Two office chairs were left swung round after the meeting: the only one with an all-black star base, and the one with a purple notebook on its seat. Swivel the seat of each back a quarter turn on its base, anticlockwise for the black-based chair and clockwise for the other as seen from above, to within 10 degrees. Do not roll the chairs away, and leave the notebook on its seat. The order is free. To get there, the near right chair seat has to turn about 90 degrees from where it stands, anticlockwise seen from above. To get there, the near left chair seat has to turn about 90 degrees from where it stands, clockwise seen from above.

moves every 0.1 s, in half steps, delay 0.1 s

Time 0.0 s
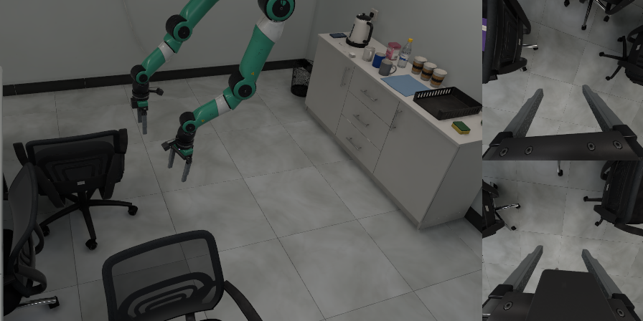C537 R422772648500600500462500593080e457666670 L465784589484599500433489573080e520685600

hold
R482496508500500504500e503508511 L488494497499492502500
R454488520497502510500e500510521 L468482491499480506500
R417478540497504517500e495512536 L440468484497464512500
R385468559498506524500e486508545 L418454478499450518500
R368460576499508530500e484508551 L406444476501440522500
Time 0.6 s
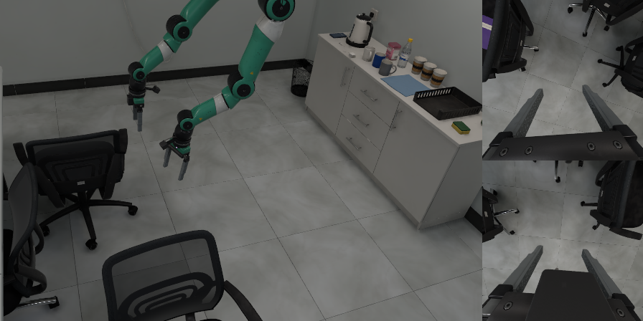C537 R414770651495600499463499593080e457667672 L459781588480598497425487565080e519684600

R365452590500508532500e485506554 L401436475502436524500
R370448601503510532500e490506554 L402434478504436525500
R379444610504510533500e491508555 L403430481506436529500
R386442617507510532500e495508553 L405428484508436530500
R396438625510510531500 L407424485512438532500
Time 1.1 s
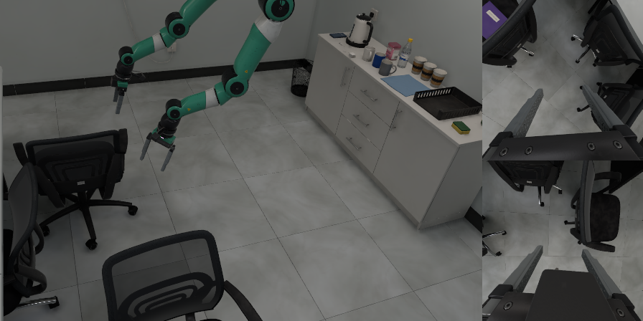C537 R388760670474597500470492595080e454668683 L440769583467594488408471526080e514683600

R405434632511510529500 L409422489513440533500
R416432638514512529500 L411420490515440534500
R425430642515512527500 L414418492518442533500
R435428645517512526500 L415416495519442534500
R445426648517512526500 L420414495521444535500
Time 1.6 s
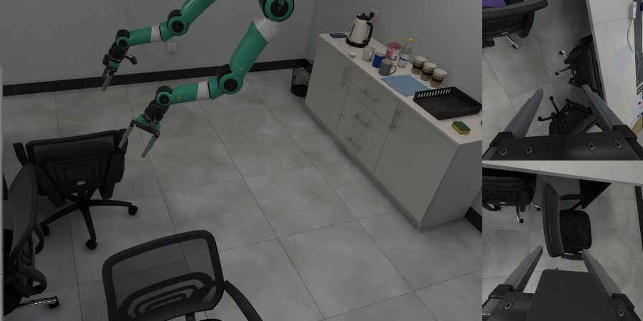C537 R370747697456589510480480596080e454670693 L422753581453586480415450484080e509680601

R457424651518514524500 L422412499524446539500
R468422652521514524500 L426412501525448540500
R477420653522514522500 L427408502527448541500
R487420654523516520500 L431408504530450540500
R496418655523516520500 L434406506531452539500
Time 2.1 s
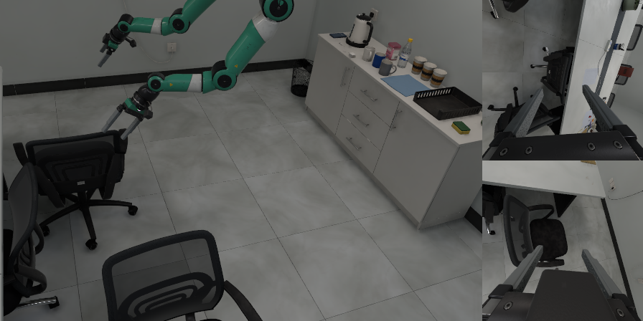C537 R362731727444579525493465593080e456671703 L406735581440575474444437447080e504678602

R508416655524516518500 L437404505533454540500
R516416652525516517500 L440404507534456541500
R523424636523516513500 L448412507533460540500
R524436611519514511500 L458426508528468532500
R519456575514510508500 L472448505519478523500
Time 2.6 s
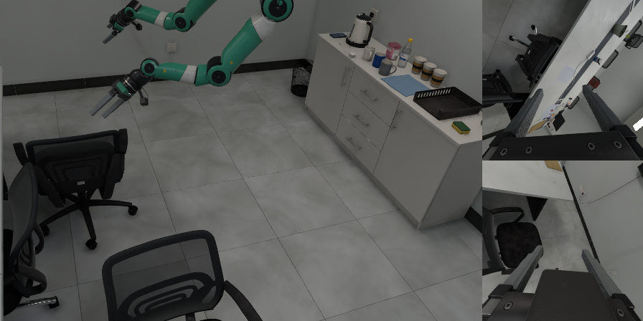C537 R364715757439567543507451587080e459672711 L394716582430564469482442421080e499675603

R511476541 L485472503
hold
hold
hold
hold
B500500504
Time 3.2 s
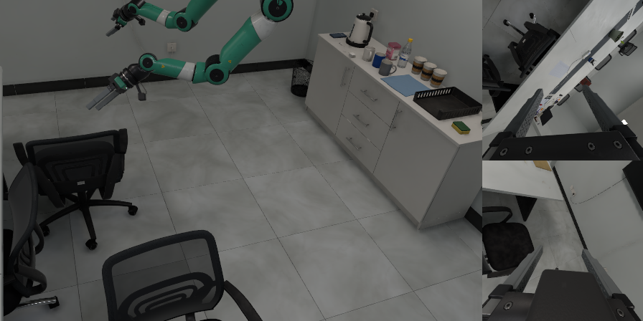C537 R366711765439563548512447584080e461673713 L391711583427561468492446416080e497674604

B500500515
B500501530
B499502545
B499502557
R500500500 B499502567
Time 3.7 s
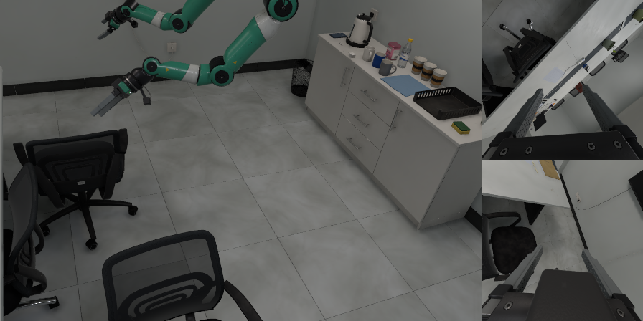C537 R356711749434563542504447585080e456673708 L399711571430561462499446416080e501674602

B499502575
B499502579
B499502579
B499502575
R500500500500500500500 B499502568
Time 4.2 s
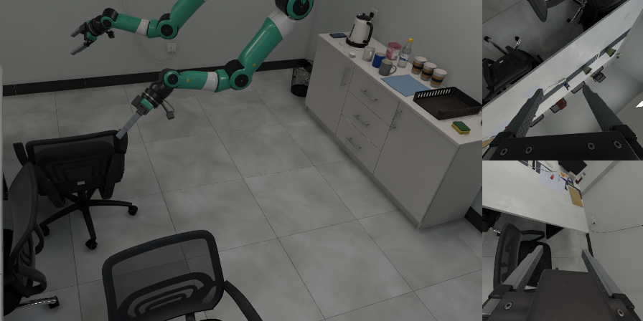C537 R337711702426563524481447583080e445673689 L425711541443561445521446418080e515674598

B500502559
B500502548
B500501534
B499500518
hold
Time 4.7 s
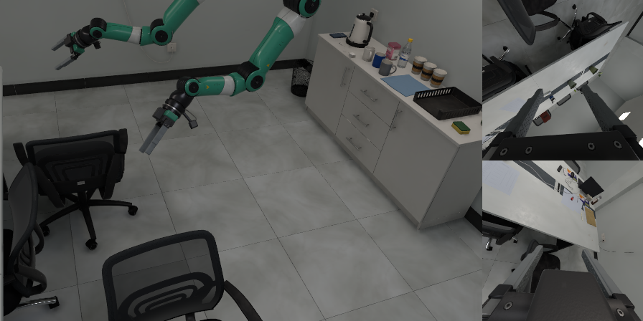C537 R332711668423563511467447578080e439673672 L446711525453561436535446423080e526674597

hold
hold
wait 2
R500502500 L500502500
R500508500e500508500 L500508500e500508500
R500516500e500516500 L500516500e500518500
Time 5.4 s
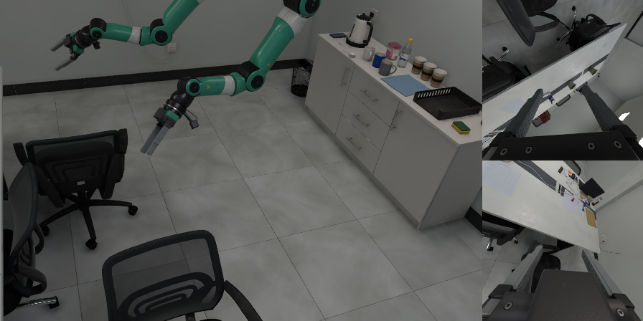C537 R332711668423563510467447578080e439673672 L447711525454561436536446424080e527674597

R500528500e500528500 L500528500e500528500
R500536500e500538500 L500536500e500538500
R500546500e500546500 L500548500e500546500
R500556500e500552500 L500556500e500552500
R500566500e500554500 L500566500e500554500
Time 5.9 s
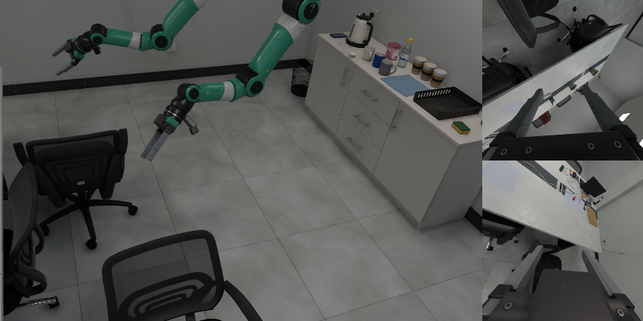C537 R332718668423563510467447578080e439678672 L447718525454561436536446424080e527680597

R500566500e500554500 L500564500e500556500
R500560500e500556500 L500560500e500556500
R500556500e500556500 L500556500e500556500
R500556500e500556500 L500556500e500556500
R500558500e500556500 L500558500e500556500
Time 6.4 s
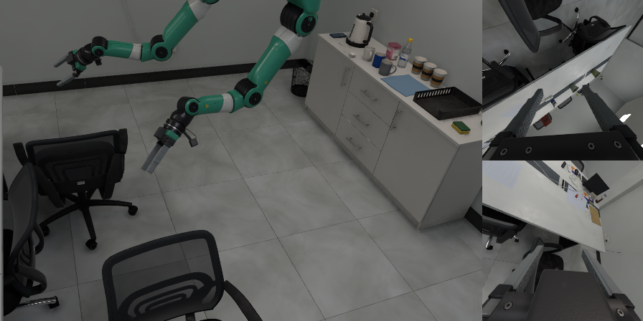C537 R332730668423563510467447578080e439689672 L447730525454561435536446424080e527691597

R500554500e500556500 L500554500e500556500
R500556500e500556500 L500556500e500556500
R500554500e500556500 L500554500e500556500
R500556500e500556500 L500556500e500556500
R500554500e500556500 L500554500e500556500
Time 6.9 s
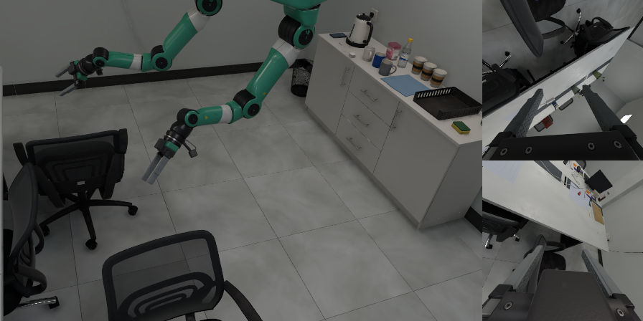C537 R332742668423563510467447578080e439701672 L447742525454561436536446424080e527702597

R500554500e500556500 L500554500e500556500
R500556500e500556500 L500556500e500556500
R500556500e500556500 L500556500e500556500
R500554500e500556500 L500554500e500556500
R500556500e500556500 L500556500e500556500
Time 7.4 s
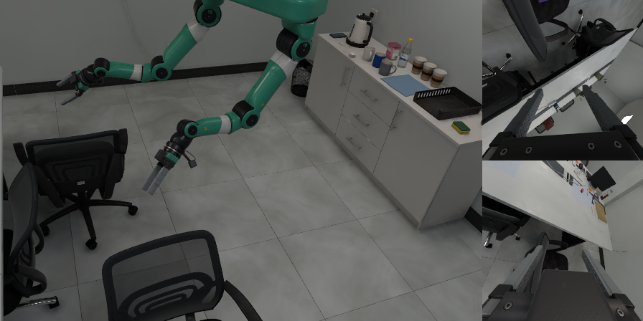C537 R332753668423563510467447578080e439712672 L447753525454561436536446424080e527713597

R500554500e500556500 L500554500e500556500
R500558500e500556500 L500558500e500556500
R500558500e500556500 L500558500e500556500
R500556500e500556500 L500556500e500556500
R500554500e500556500 L500554500e500556500
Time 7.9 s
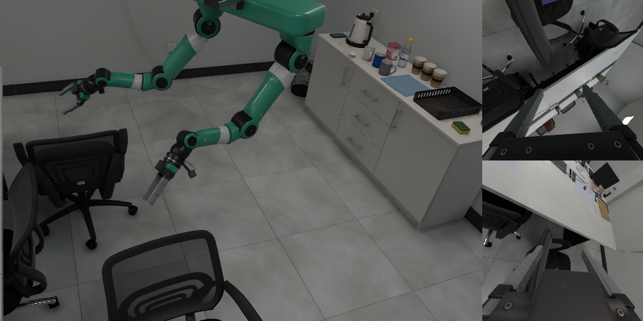C537 R332764668423563510467447578080e439723672 L447764525454561436536446424080e527725597

R500552500e500556500 L500554500e500556500
R500556500e500556500 L500556500e500556500
R500558500e500556500 L500558500e500556500
R500558500e500556500 L500556500e500556500
R500554500e500556500 L500554500e500556500
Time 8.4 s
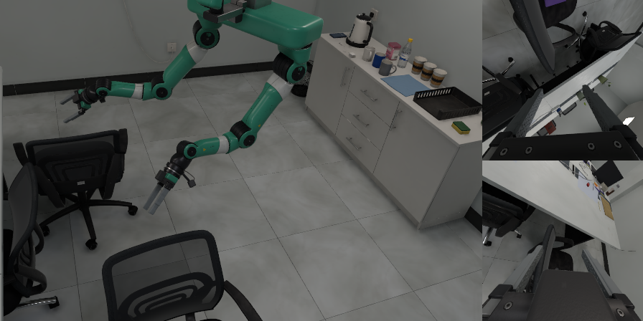C537 R332775668423563510467447578080e439734672 L447776525454561436536446424080e527736597

R500554500e500556500 L500554500e500556500
R500554500e500556500 L500556500e500556500
R500554500e500556500 L500554500e500556500
R500548500e500556500 L500548500e500556500
R500538500e500550500 L500538500e500550500
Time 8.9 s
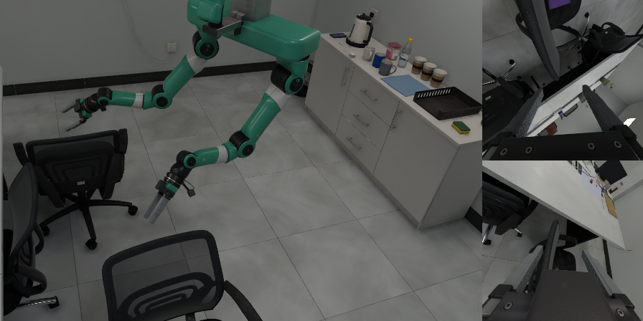C537 R332786668423563510467447578080e439746672 L447787525454561435536446424080e527747597

R500528500e500538500 L500526500e500538500
L500516500
hold
hold
hold
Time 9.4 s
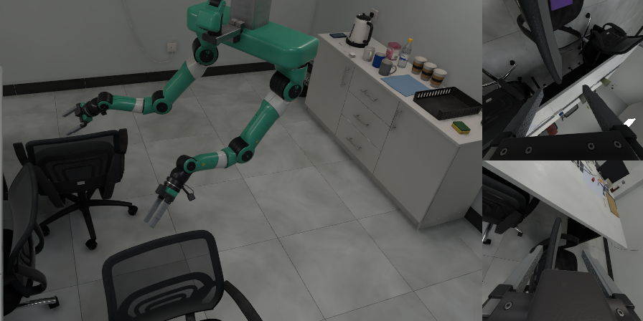C537 R332791668423563510467447578080e439753672 L447791525454561436536446424080e527754597

R500502500 L506518503500496496500
L515536506500492491500
L525562509498488485500
L535580506496484481500
L542594497495484480500
L543596490495486480492
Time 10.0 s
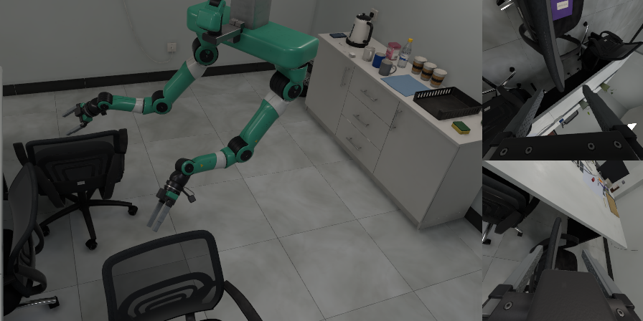C537 R332791668423563510467447578080e439753672 L450799526461563433536443426080e526754598

L540586485497490483500
L531570482499494487480
L525552484502498492500
L518538487503500494500
L512524493
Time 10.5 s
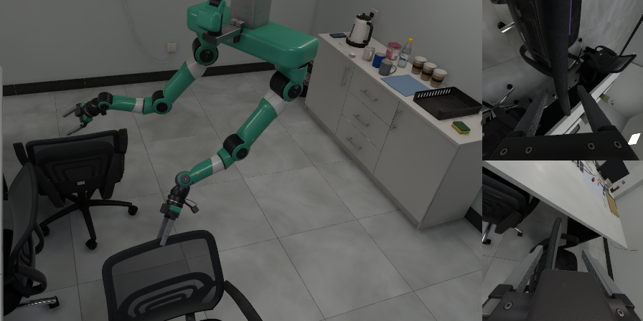C537 R332791668423563510467447578080e439753672 L457815523473565429535438430060e521750595

hold
hold
L500502500500500500460
hold
L499500498
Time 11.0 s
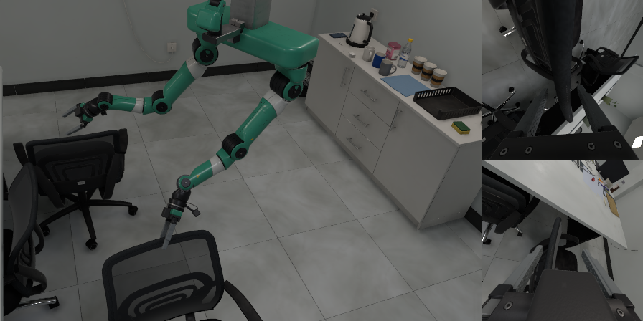C537 R332791668423563510467447578080e439753672 L459818522474566430533438429060e520749594

hold
hold
hold
L500504504502500499493
hold
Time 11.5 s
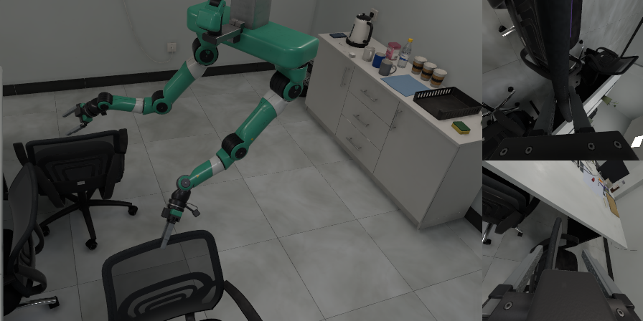C537 R332791668423563510467447578080e439753672 L458818521474566430534438429024e520748594

hold
L500502504502500499504
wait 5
L512504509501504497500
L527504515501506493500
L552504524500512488500
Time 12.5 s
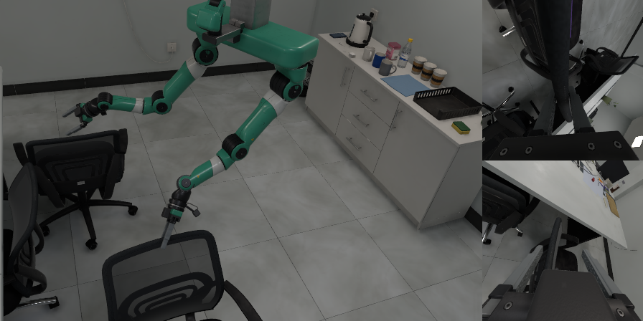C537 R331791668423563510467447578080e439753672 L459818522474566430533438429024e521749594

L577504530499516482500
L602504535501522477500
L623504532499524473500
L635506525498526471500
L643506514497526470500
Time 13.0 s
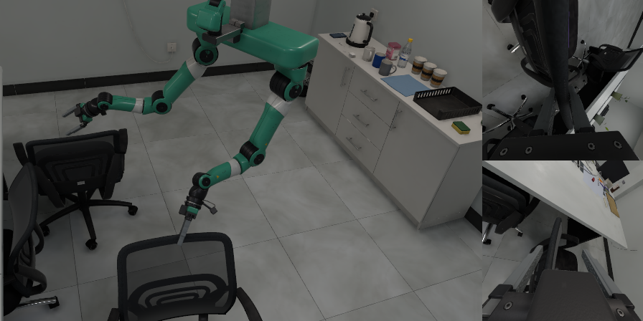C537 R331791668423563510467447578080e439753672 L476818527473569433516435426023e539761603

L644506504497526470500
L646506494495526471500
L646506482495526471500
L645506472495524471500
L643506461494524469500
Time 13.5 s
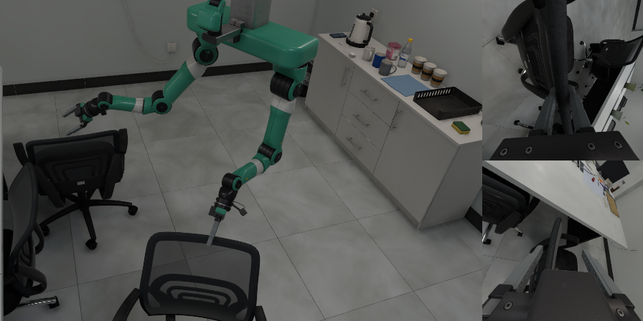C537 R332791668423563510467447578080e439753672 L504818527472572436489432428024e558767614

L640508451492524470500
L634508441491524471500
L631508431491524471500
L625508425491524471500
L621508416491524471500
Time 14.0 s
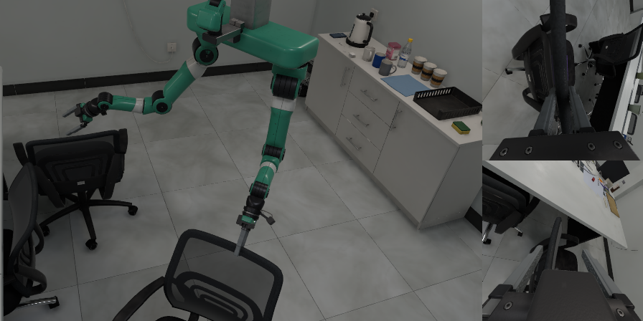C537 R332791668423563510467447578080e439753672 L531818517474573437464432436024e562767615

L614508409490524469500
L607508401490526469500
L597508395488526470500
L588508391485526469500
L574510399486524471500
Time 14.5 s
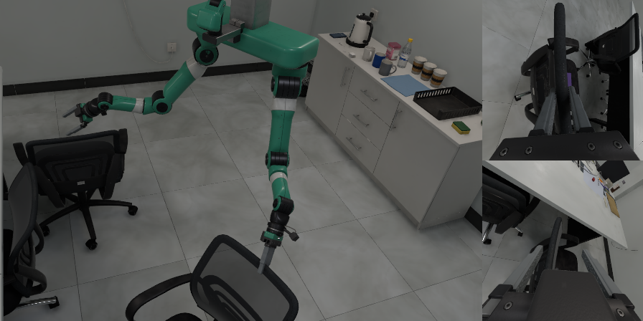C537 R332791668423563510467447578080e439753672 L552817497475572435441436451024e564764599

L559510409488520475500
L542510431491516480500
L528510452493510483506
L516510475497506490504
hold
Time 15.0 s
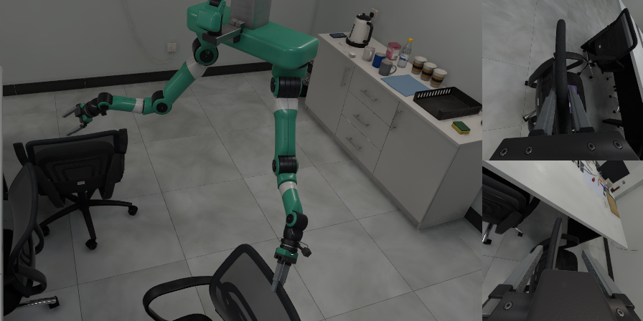C537 R332791668423563510467447578080e439753672 L562817479476569432428440465024e569756580

hold
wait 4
L501500502500500500500
hold
hold
hold
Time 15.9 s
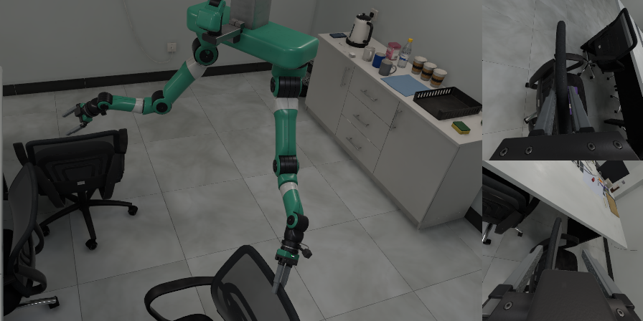C537 R331791668423563510467447578080e439753672 L563817478476569431427441466023e569754578

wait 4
L501500502500500500522
hold
hold
hold
L502498499500500500535
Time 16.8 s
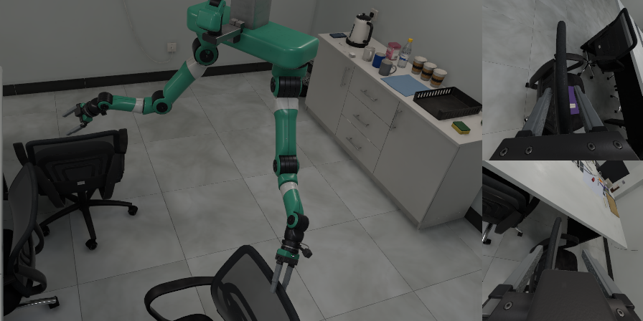C537 R332791668423563510467447578080e439753672 L563817479476569431427441466045e569755578

L511490503499500498500
L522474506495498496500
L532444507491496496500
L537418505485492494500
L536398498481486495500
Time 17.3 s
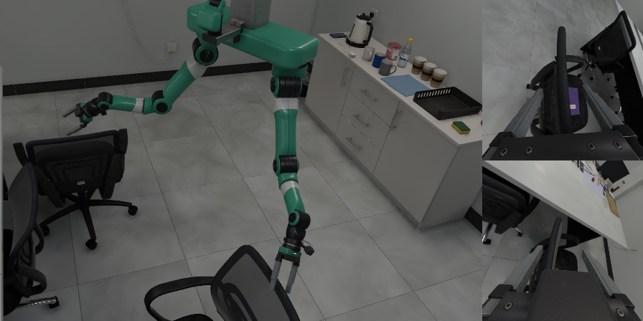C537 R332791668423563510467447578080e439753672 L565813479478568430426441467080e570756581

L528392493480484493500
L519404489481482495500
L510424490485486497500
L505454493490490499500
hold
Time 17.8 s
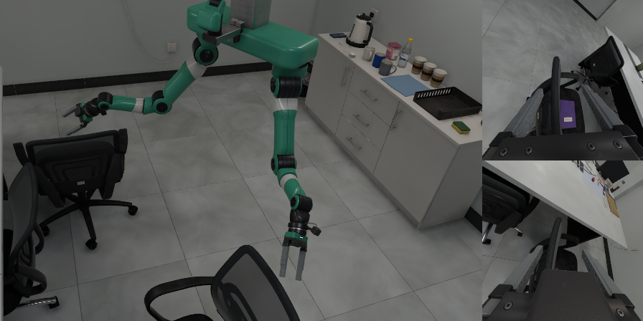C537 R332791668423563510467447578080e439753672 L571794478488559420427440466080e569760587

hold
hold
hold
E497500
E482500
E455500
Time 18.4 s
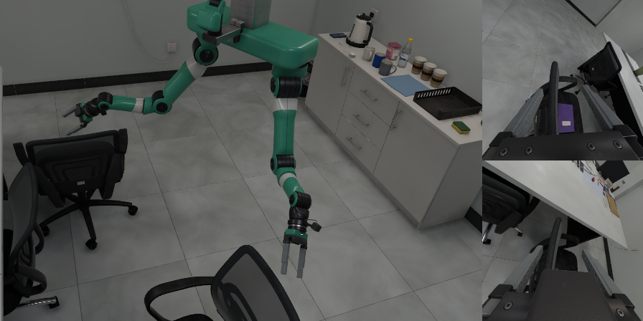C537 R332791668423563510467447578080e439753672 L571791478490557419428439466080e568760588

E421500
E388500
E362500
E347500
E345500
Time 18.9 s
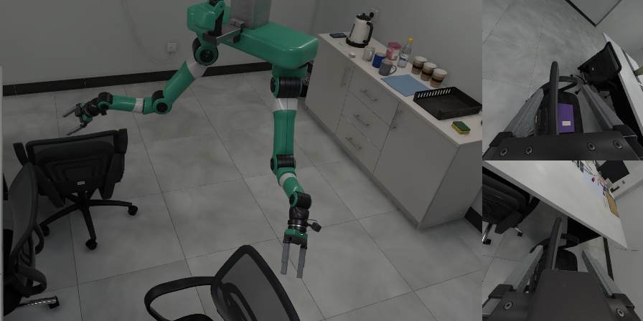C537 R332791668423563510467447578080e439753672 L571791478490557419428439466080e568760588

E355500
E377500
E408500
E445500
hold
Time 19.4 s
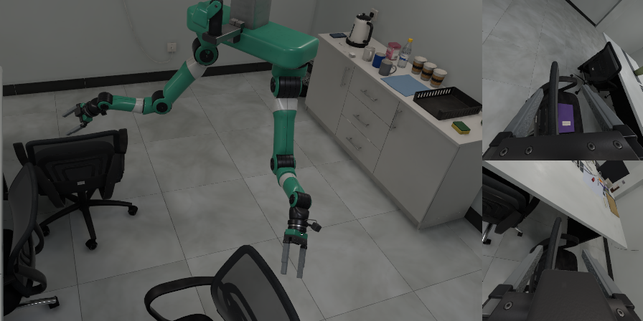C537 R332791668423563510467447578080e439753672 L571791478490557419428439466080e568760588

hold
hold
hold
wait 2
R505516503502502498500
R511536507503504495500
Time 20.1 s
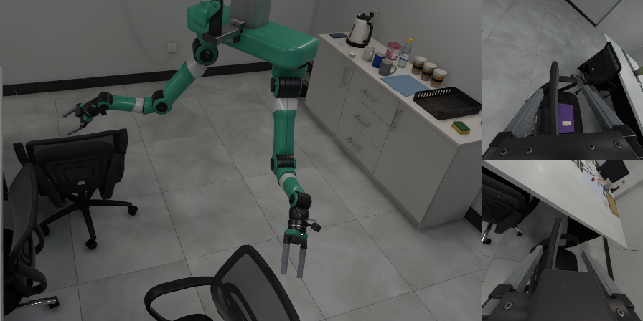C537 R332791668423563510467447578080e439753672 L571791478490557419428439466080e568760588

R518562514507508493500
R521582519509510493500
R518592528509510493500
R512594531507508495492
R506584531505504495500
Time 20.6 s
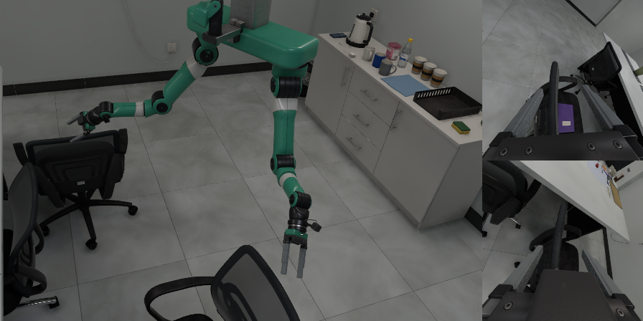C537 R335805672426565517469444577080e439753671 L571791478490557419428439466080e568760588

R504572528503500495480
R503554522
R502540516500498498500
hold
R501512504
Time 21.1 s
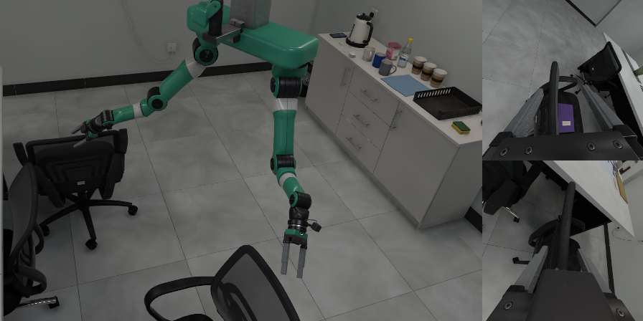C537 R335817676428567519468444576060e434749672 L571791478490557419428439466080e568760588

R500504502
R500500502500500500460
hold
hold
hold
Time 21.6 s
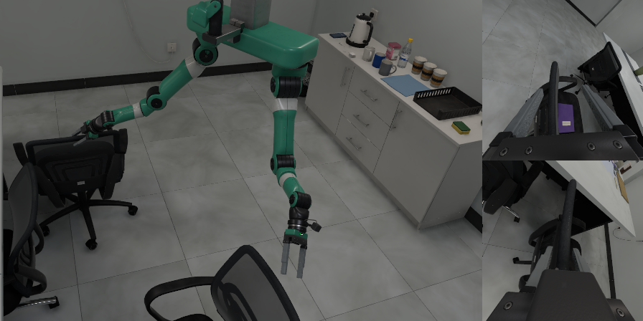C537 R335818677428567519468444576033e434749673 L571791478490557419428439466080e568760588

hold
R502502498500500498494
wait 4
R514502502502498498500
R530502510505494495500
R554504523511490490500
R574504536518486487500
